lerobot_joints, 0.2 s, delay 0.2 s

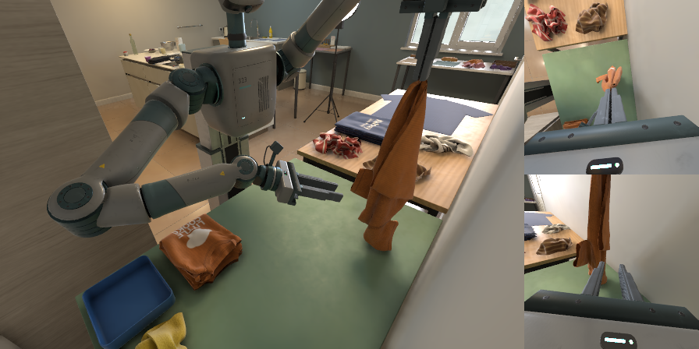R joints 55 64 -75 139 16 -31 56, 552 -123 279, 64 69 -32, 73 -68 0, 34. L joints 136 3 -122 63 137 -97 136, 633 33 565, 1 14 -99, 100 -1 1, 3. Torso joints 739. Base. Camera 779 -614 699, -59 57 -57, 71 70 -4
{"right_j1.pos": 54.7, "right_j2.pos": 64.1, "right_j3.pos": -74.7, "right_j4.pos": 138.5, "right_j5.pos": 15.8, "right_j6.pos": -31.0, "right_j7.pos": 55.8, "right_grip.pos": 27, "left_j1.pos": 135.9, "left_j2.pos": 2.5, "left_j3.pos": -122.4, "left_j4.pos": 62.6, "left_j5.pos": 136.8, "left_j6.pos": -96.8, "left_j7.pos": 135.8, "left_grip.pos": 2, "t1.pos": 739.1, "forward.pos": 0.0, "left.pos": 0.0, "turn_left.pos": 0.0}

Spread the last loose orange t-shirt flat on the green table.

{"right_j1.pos": 54.6, "right_j2.pos": 64.1, "right_j3.pos": -74.7, "right_j4.pos": 138.6, "right_j5.pos": 15.7, "right_j6.pos": -31.1, "right_j7.pos": 55.9, "right_grip.pos": 27, "left_j1.pos": 135.7, "left_j2.pos": 2.1, "left_j3.pos": -124.0, "left_j4.pos": 59.9, "left_j5.pos": 140.3, "left_j6.pos": -97.3, "left_j7.pos": 148.5, "left_grip.pos": 0, "t1.pos": 739.2, "forward.pos": 0.0, "left.pos": 0.0, "turn_left.pos": 0.0}
